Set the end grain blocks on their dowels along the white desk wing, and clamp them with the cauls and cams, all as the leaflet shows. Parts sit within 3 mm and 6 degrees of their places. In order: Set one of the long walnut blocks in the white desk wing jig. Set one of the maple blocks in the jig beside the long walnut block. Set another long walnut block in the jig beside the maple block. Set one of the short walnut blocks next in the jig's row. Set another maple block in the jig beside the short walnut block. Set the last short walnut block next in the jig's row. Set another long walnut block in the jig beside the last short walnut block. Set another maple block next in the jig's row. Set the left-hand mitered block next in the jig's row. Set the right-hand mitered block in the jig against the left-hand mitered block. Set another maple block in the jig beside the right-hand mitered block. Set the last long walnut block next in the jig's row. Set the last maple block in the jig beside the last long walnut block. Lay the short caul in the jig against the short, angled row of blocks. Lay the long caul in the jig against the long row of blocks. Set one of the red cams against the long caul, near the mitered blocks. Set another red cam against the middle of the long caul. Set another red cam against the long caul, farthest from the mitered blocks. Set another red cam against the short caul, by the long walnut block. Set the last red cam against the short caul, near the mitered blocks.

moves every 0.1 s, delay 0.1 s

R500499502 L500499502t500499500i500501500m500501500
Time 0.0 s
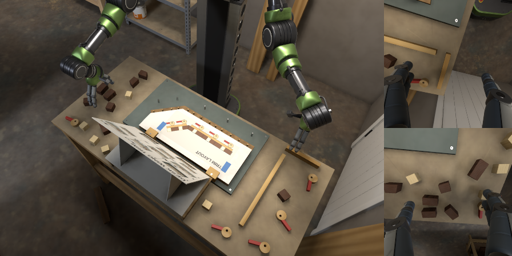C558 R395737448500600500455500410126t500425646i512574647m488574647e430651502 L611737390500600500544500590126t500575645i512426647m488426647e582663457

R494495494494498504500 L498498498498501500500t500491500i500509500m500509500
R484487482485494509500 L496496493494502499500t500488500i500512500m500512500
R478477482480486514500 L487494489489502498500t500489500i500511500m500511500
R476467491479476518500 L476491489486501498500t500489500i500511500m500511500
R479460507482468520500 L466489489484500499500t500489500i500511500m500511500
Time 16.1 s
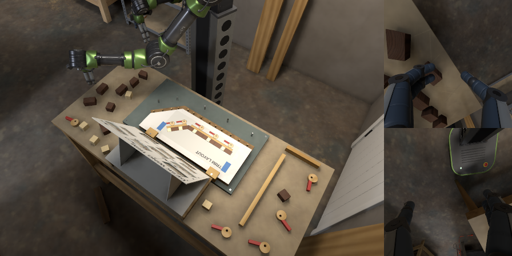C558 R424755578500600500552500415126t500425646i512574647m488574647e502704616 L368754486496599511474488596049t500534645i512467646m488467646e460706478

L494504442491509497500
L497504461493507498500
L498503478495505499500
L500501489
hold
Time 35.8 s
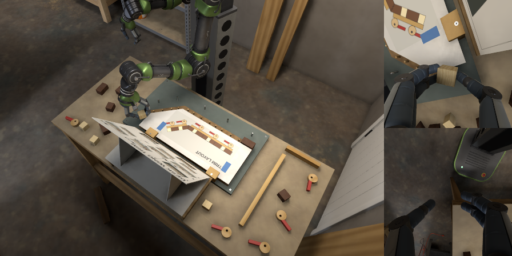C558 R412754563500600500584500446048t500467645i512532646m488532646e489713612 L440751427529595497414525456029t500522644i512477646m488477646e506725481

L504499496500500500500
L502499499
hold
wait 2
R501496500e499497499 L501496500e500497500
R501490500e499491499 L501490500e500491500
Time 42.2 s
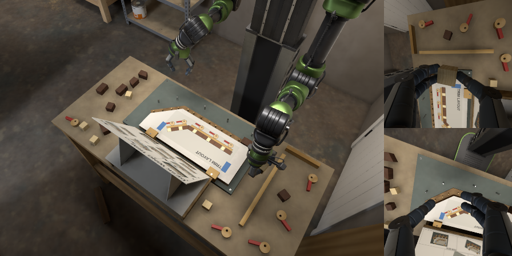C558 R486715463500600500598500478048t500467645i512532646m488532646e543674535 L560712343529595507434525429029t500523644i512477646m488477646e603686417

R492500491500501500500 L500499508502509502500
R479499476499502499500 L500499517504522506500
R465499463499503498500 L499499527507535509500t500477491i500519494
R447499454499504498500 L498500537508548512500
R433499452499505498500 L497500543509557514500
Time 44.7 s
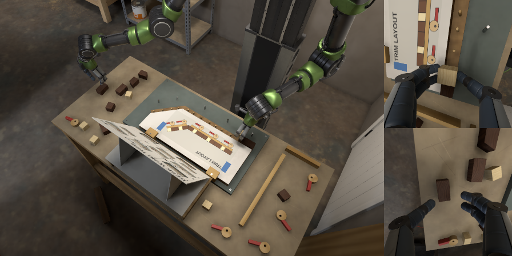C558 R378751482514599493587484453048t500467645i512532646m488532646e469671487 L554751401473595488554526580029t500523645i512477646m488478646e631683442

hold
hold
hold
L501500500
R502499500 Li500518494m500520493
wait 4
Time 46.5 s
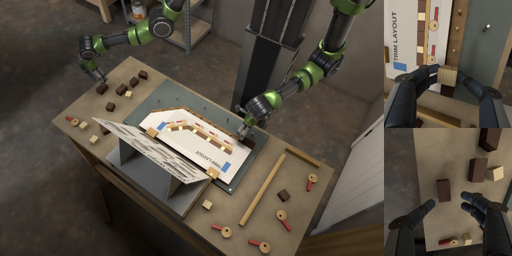C558 R378752482514599493587484453048t500467645i512532646m488532646e469671487 L554751401473595488554525580029t500523645i512477646m488477646e631683441

R501515503 L498503501503501498500
R501525503499501500500 L498504501503502498500
R502533502 L499507501
R502535501 L500511500
R502528500 L501512499
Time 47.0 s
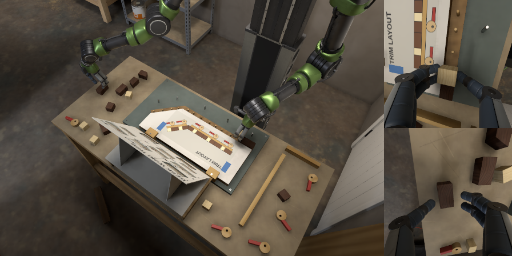C558 R378760483514599492586484452048t500467645i512532646m488532646e465668487 L554753401474596492556522580029t500523645i512477646m488477646e629683440

R502519500t500504500i500496500m500496500 L503512498
Rt500512500i500489500m500489500 L503510498
R502504500i500489500m500489500 L502508498
Rt500503499i500498500m500498500 L502507499
Rt500512496i500491498m500491498 L501506499
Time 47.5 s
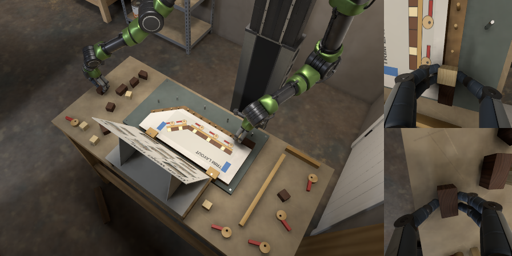C558 R378767483514599492586484452032t500476646i512524646m488524646e459663486 L554757400474596492556521580029t500523645i512477646m488477646e628684440

Rt500522490i500483494m500483494 L501506500
Rt500528487i500477492m500477492 L501506500
L501505500
Ri500476492m500476492 L501504500
hold
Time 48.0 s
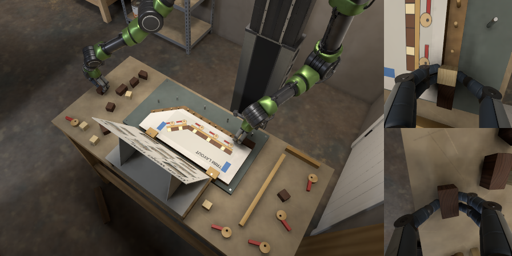C558 R378767483514599492586484452028t500479643i512524646m488524646e459663486 L554759400474596492556522580029t500523645i512477646m488478645e627684439

hold
Rt500526489
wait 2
R501494500 L501504500t500487496i500509497m500510497
R501488500 Lt500499500i500501500m500501500
R502474500 L501503500t500501500i500499500m500499500
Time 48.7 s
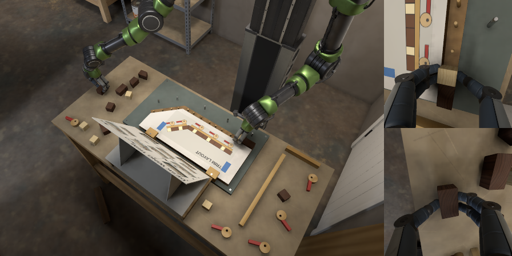C558 R378767483514599492586484452028t500478644i512523646m488523646e459663486 L554759400474596491556522580029t500523645i512477646m488477645e627684439

R504462499500501500500 L501500500t500502500i500497500m500497501
R515457494501504500500 L502490501t500503499i500496500m500496501
R530459487501508500500 L502480500500499501500t500507500i500492501m500491502
R551470478501513501500t500525489i500478491m500477491 L503474496499499502500t500507500m500491501
R569482471501518501500 L506474489498500502500m500494501
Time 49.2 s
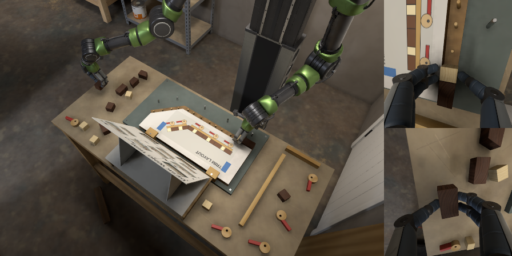C558 R381755481513599492585485449028t500478644i512523646m488523646e471672487 L554758400474596492556522580038t500529645i512473646m488474646e628684440

R582491466502522501500 L511481468495503503500i500497500
R589496462502524501500 L517488445492505503500
R591499461502525501500 L526493423489508502500
R591500460501525500500 L535496410488511499500
R591500460501525500500 L545498406489513496500
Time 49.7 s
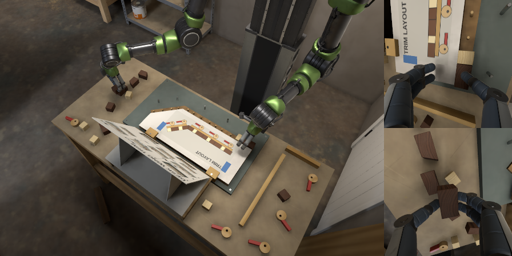C558 R409750469509599491569488428028t500478644i512523646m488523646e499684486 L557751387470594486558529576049t500534645i512468647m488468647e624684442

R591500461501525500500 L553499409492514492500
R592500461501525500500 L559500416495514490500
R592500462501525500500 L562501423499514488500
R592500462500525500500 L560502433503513488500
R590500460499525501500 L555502443505512488500
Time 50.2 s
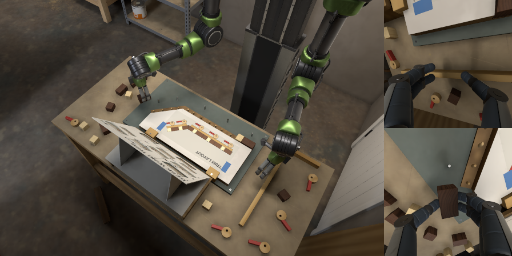C558 R444750453504599490542489410028t500478644i512523646m488523646e519686491 L576750352474595482572531562049t500534645i512467647m488468647e611686431

R584500451494523503500 L545502455506510489500
R578500441489521504500 L535502466505509491500
R578501433484521504500 L523501478503507493500
R581501430481522501500 L514501487501505496500
R589501434483525497500i500477491
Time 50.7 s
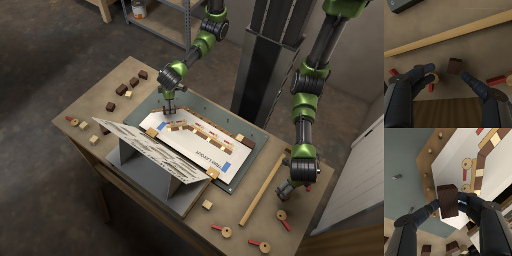C558 R475750432495598482514483403028t500478644i512523646m488523646e525686499 L593752335484598492583518552049t500534645i512467647m488468647e607685414

R597501441486528492500 L503500497
R603501452491530489500
R605500462497531487500
R602500475503530488500
R596500485508528489500
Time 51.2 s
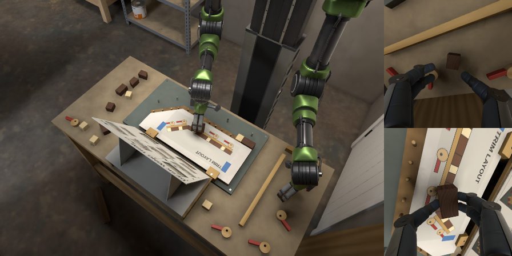C558 R510750409491594468478467408028t500478644i512523646m488523646e521686497 L595752333486599492585516550049t500534645i512467647m488468647e606685412

R583500496511525493500 L500499501
R567500503513521495500
R547500507511516497500
R530500507509512499500
R517500505505508499500
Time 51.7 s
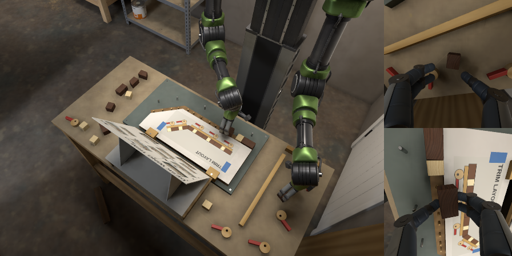C558 R540750406491598482448480417028t500478644i512523646m488523646e522686487 L595752333486599492585516550049t500534645i512467647m488468647e606685412

R509500503503505500500
R505500502501503499500
hold
hold
hold
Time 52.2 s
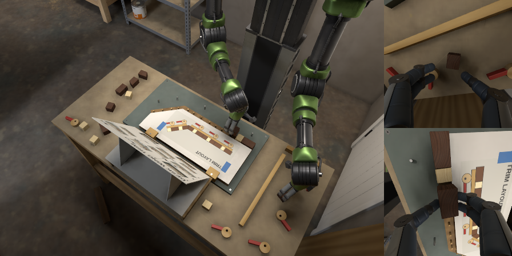C558 R545750407490599488441484421028t500478644i512523646m488523646e522686485 L595752333486599492585516550049t500534645i512467647m488468647e606685412

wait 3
R499500502 L499499502
hold
hold
R499500501t500525490m500476490 L499499502
hold
hold
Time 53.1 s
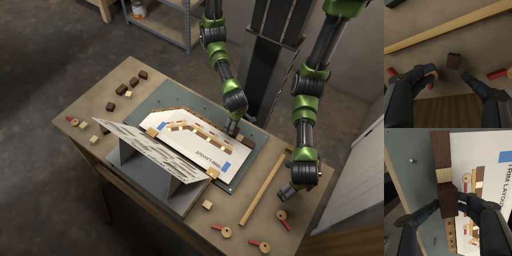C558 R545750408491599488441485421028t500478644i512523646m488523646e522686485 L594752333486599492585516550049t500534645i512467647m488468647e606685413

hold
R499502502 L500501503
R499505502 L499505505
R499509502 L499515507
R499512501 L499525508500500499500
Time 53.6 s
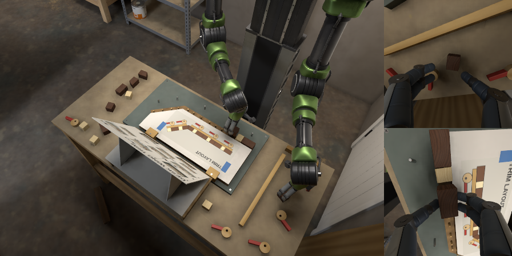C558 R544751408491599488441485421028t500477644i512522646m488522646e522686485 L594753334486599492585516550049t500534645i512467647m488468647e606685413

R500513500 L500533506
R501513499 L500535504
R501510499m500478491 L500529502
R501508499 L500520502t500497501i500504500m500504500
R500506500 L500511501499500500500t500489501i500512500m500512500
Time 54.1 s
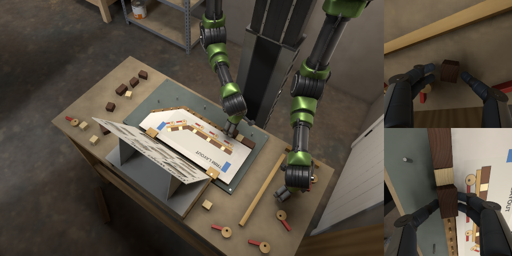C558 R544756407490599488441485421028t500477644i512522646m488522646e522686484 L594764335487599493585515550049t500534645i512467647m488468647e606685412

R500505501 Lt500489500i500512500
R500506501 Lt500496499i500503499m500503499
R499506501 Lt500487496i500510497m500510497
R499506501 Lt500479491i500516494m500516494
R499504501 Lt500472487i500522492m500522492
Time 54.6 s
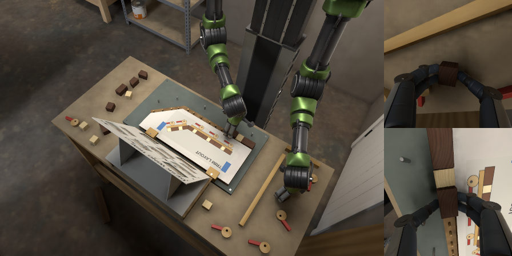C558 R544759407490599488441485421028t500477644i512522646m488522646e523686483 L594767335487599492585516550030t500524645i512477646m488477646e606685412

Lt500473488i500523492m500523492
hold
hold
R500501501t500520493i500483494m500483494 L500495502
Rt500507498i500494498m500494498 L500489502
R500500501t500499500i500501500m500501500 L500475502
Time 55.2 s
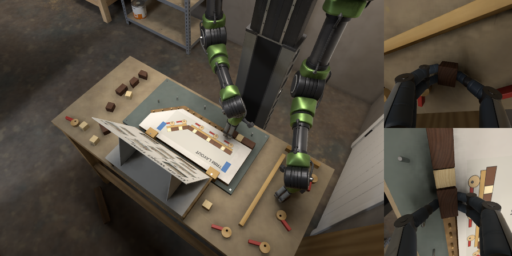C558 R544760407491599488441485421028t500477644i512522646m488522646e523686483 L594766335487599492585516550028t500522644i512477646m488477646e606685412

R500497502t500498500i500502500m500502500 L498462503
R500488502t500498500i500504500m500503500 L490456509498499500500
R499479502t500497500i500504500m500504500 L480459517496499501500
R494476504t500493500i500507500m500507500 L463471531493497503500
R485479508i500506501m500506501 L449483542491495506500
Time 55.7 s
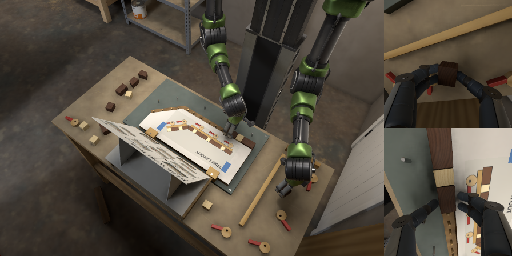C558 R544756407491599488441485421036t500473645i512526646m488526646e523686484 L591753338486598489585517550028t500522644i512477646m488477646e607686417

R468486510497499500500m500505501 L437492554492493508500
R449491510493499500500t500498501 L431497562493491509500
R430495511490498501500i500501500 L429499570496489510500
R416496512488497503500i500501500 L429500577499488510500
R406496516489494505500 L431500583503486509500
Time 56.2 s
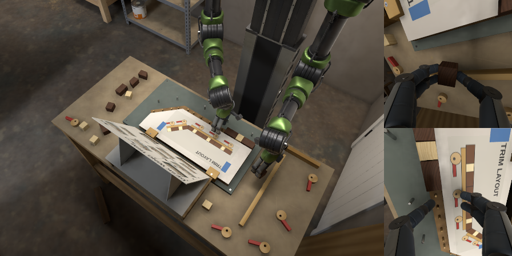C558 R528751410491598481442479421048t500467646i512532646m488532647e521686491 L566750358479595477577530557028t500522644i512477646m488477646e612686431

R400496520490492508500 L435500588506486507500
R396496527494490510500 L441500593509486504500
R394497535498489512500 L449499594510487501500
R394498544503488512500 L458499591510489498500i500524491m500524491
R396499552507487511500 L467500583509490495500
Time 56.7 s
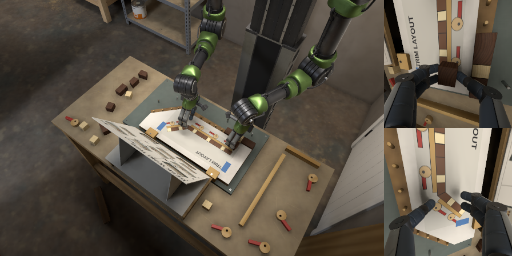C558 R490750418485594469454466418048t500467646i512532646m488532647e524686500 L543750392478595480563530572028t500522644i512477646m488477646e619686433

R401501559511487508500 L477500568508492494500
R407502564514489504500 L486500552506493494500
R415503567516491500500 L492500533
R422503569517493497500 L495500520503497498500
R429503568516495493500
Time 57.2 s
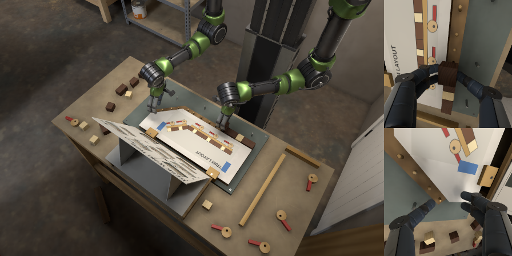C558 R453751441484597480469476408048t500467646i512532646m488532647e522686494 L535750414486598485557520579028t500522644i512477646m488477646e617686428

R434503566515496491500 L499500504501499500500
R437503560513497490500
R438503553511497491500
R442502543508496494500
R448501534505494496500
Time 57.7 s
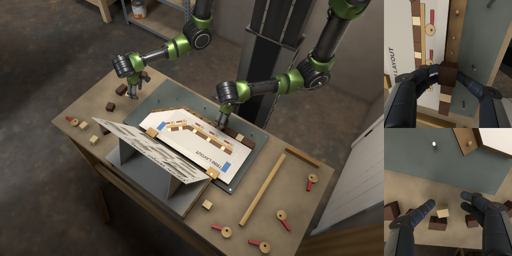C558 R428753464497600496473495404048t500467646i512532646m488532647e506685485 L535750415487598486557519580028t500522644i512477646m488477646e616686428

R462500523
R476499513502496499500
R489499506
hold
R499499501
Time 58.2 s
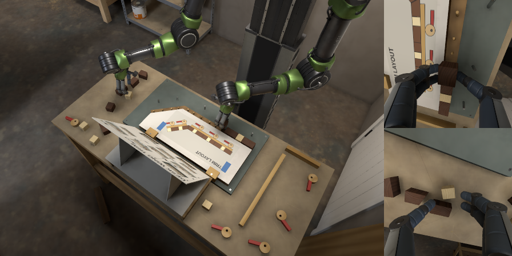C558 R416753472500600499478499402048t500467646i512532646m488532647e493682483 L534750415487598486557519580028t500522644i512477646m488477646e616686428

hold
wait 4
R502498500 L502500500
R503498499
Lt500475490
L502500500
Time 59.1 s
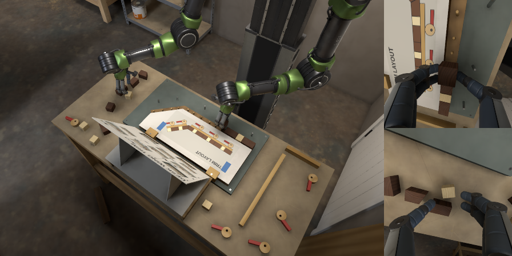C558 R416753472500600499478499402048t500467646i512532646m488532647e492681483 L535750415487598486557519580028t500522644i512477646m488477646e616686428

hold
hold
R502501500 L501503499499502500500
R502505500500499501500 L500506499498503499500
R502514499 L500510499498504498500
R502522499501498500500 L501512499
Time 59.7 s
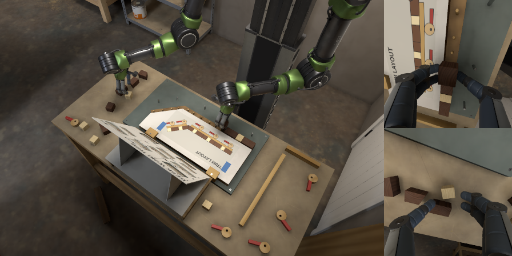C558 R416753471500600499478499402048t500467646i512532646m488532647e493682483 L535751415487598486558519579028t500523644i512478646m488478646e616686428

R502528499 L502513498
R501530500 L502513498
R501524500 L502511498
R501517500t500505500i500496500m500496500 L502508498
Rt500512500i500488500m500488500 L502506499
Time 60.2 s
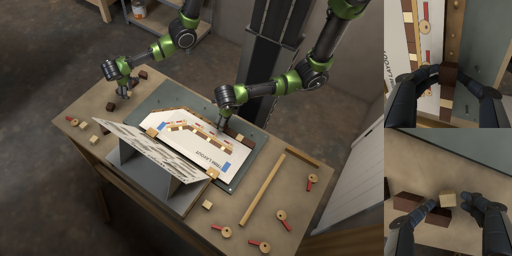C558 R416763471500600500480500402048t500467646i512532646m488532647e490681481 L535756414488598485560519578028t500523644i512478646m488478646e615686428

R501504500 L502506499
Rt500508498i500494499m500494499 L502507499t500475490i500522491m500522491
Rt500517493i500487496m500487496 L502507499
Rt500527487i500480492m500480492 L501506499
Rt500525489i500480493 L501505499
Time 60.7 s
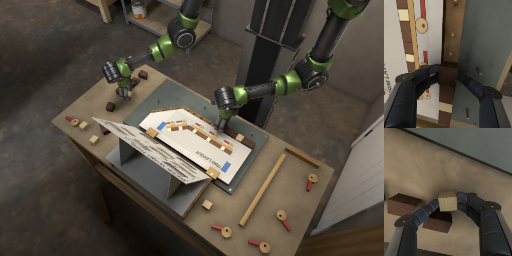C558 R416766471500600500480500402030t500477645i512524646m488523647e489680481 L535758414488598485560519578028t500523644i512478646m488478646e614686428

Rt500525489i500478492m500477492
Rt500526488i500477491m500476491
hold
hold
R502495500 L502501499t500486496i500511497m500512497
R502488500 Lt500499500i500501500m500501500
